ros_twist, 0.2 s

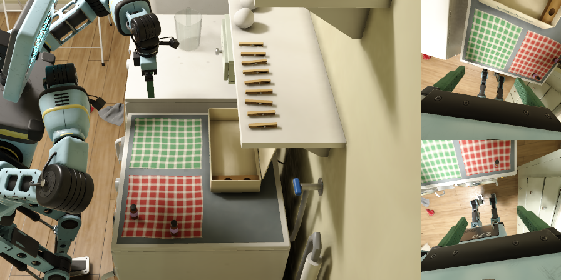R 268 -132 327, 0 0 -100, 0 -100 0, 110. L 478 121 294, 0 0 -100, 0 -100 0, 110. Base. Camera 508 -1145 1359, 9 68 -73, 99 -11 2

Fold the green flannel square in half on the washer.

right_twist: {linear: {x: 0.000, y: 0.000, z: 0.000}, angular: {x: 0.00, y: 0.00, z: 0.00}}
right_gripper: {position: 0.110}
left_twist: {linear: {x: 0.000, y: 0.000, z: 0.000}, angular: {x: 0.00, y: 0.00, z: 0.00}}
left_gripper: {position: 0.110}
cmd_vel: {linear: {x: 0.038, y: 0.020}, angular: {z: -0.04}}
